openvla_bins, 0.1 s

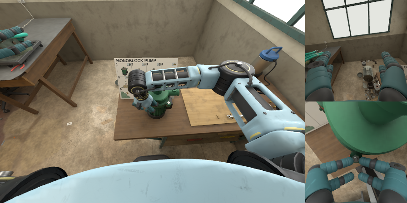R -35 33 552, 8 45 89, 92 31 -24, 9, tips 19 -12 109, 19 13 109, -19 12 109, -19 -12 108. L -456 -192 295, -12 -80 59, 98 -2 18, 112, tips 19 66 131, 19 -66 131, -19 -66 131, -19 66 131. Base. Camera 674, 0 -54 -84

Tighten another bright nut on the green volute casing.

128 128 128 128 126 125 15 128 130 128 128 126 128 128 126 129 128 130 128 128 128 128 128 128 128 255 128 128 128 128 128 128 128 128 128 128 128 128 128 128 128
